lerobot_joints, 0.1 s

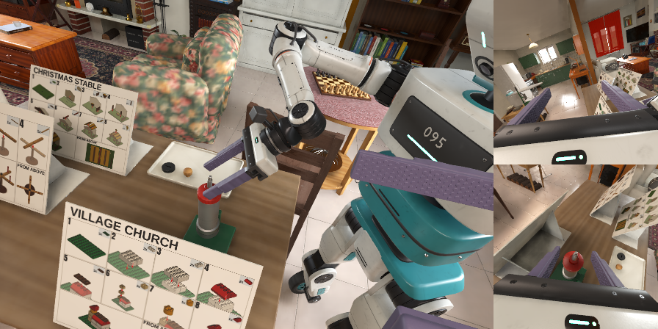R joints 100 32 -103 119 -132 85 97, 547 -121 279, 71 -10 -70, -11 -99 3, 78. L joints 50 61 1 130 -108 64 14, 494 238 609, 88 -47 -7, -47 -86 -19, 128. Torso joints 402. Base. Camera 610 307 727, -24 -70 -67, -97 21 13
{"right_j1.pos": 100.3, "right_j2.pos": 31.9, "right_j3.pos": -102.5, "right_j4.pos": 118.5, "right_j5.pos": -131.5, "right_j6.pos": 85.1, "right_j7.pos": 97.3, "right_grip.pos": 61, "left_j1.pos": 49.6, "left_j2.pos": 61.3, "left_j3.pos": 0.8, "left_j4.pos": 130.0, "left_j5.pos": -107.7, "left_j6.pos": 64.4, "left_j7.pos": 13.5, "left_grip.pos": 100, "t1.pos": 402.1, "forward.pos": 0.0, "left.pos": 0.0, "turn_left.pos": 0.0}

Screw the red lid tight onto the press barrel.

{"right_j1.pos": 104.2, "right_j2.pos": 33.1, "right_j3.pos": -98.2, "right_j4.pos": 112.9, "right_j5.pos": -116.5, "right_j6.pos": 82.6, "right_j7.pos": 84.2, "right_grip.pos": 61, "left_j1.pos": 49.6, "left_j2.pos": 61.4, "left_j3.pos": 0.7, "left_j4.pos": 130.0, "left_j5.pos": -107.7, "left_j6.pos": 64.4, "left_j7.pos": 13.5, "left_grip.pos": 100, "t1.pos": 402.0, "forward.pos": 0.0, "left.pos": 0.0, "turn_left.pos": 0.0}
